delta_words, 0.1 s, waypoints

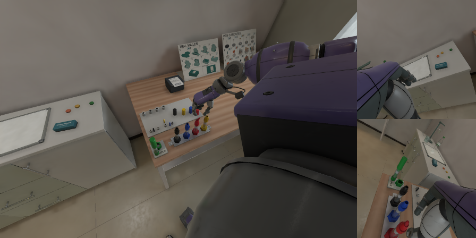R 104 416 383, 0 100 0, -100 0 -4, 16, tips 15 25 124, 15 68 125, 6 44 74, -10 40 66. L -469 134 18, 0 100 0, 71 0 -71, 96, tips 15 12 123, 21 -106 124, 4 -106 125, -13 -107 122. Base. Head -45 50. Camera 579, 0 77 64, 100 0 0

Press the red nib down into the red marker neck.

R up 1 ccw 1 close 5t500505500i500496500m500500499r500500500 L right 0 tipaway 0 B500500500 E501500
